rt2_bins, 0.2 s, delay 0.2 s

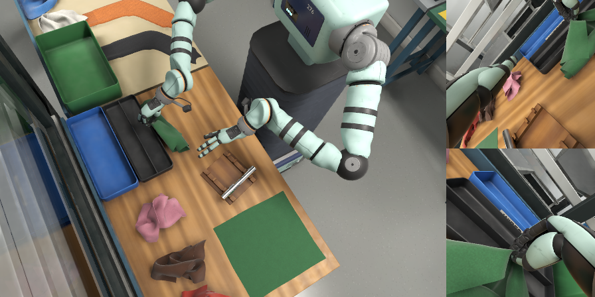R 622 -21 870, 20 0 -98, 98 0 20, 0, tips 11 35 103, 19 42 104, 3 44 104. L 456 188 912, 20 -1 -98, -98 0 -20, 23, tips 47 -87 63, 22 -121 81, 4 -125 91. Base. Camera 751 552 1938, -27 -31 -91, -87 49 8

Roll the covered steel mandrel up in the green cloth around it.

0 132 128 124 128 127 128 255 128 128 128 128 128 128 128 128 128 128 128 128 128 128 128 179 128 128 128 128 128 128 128 128 128 128 128 128
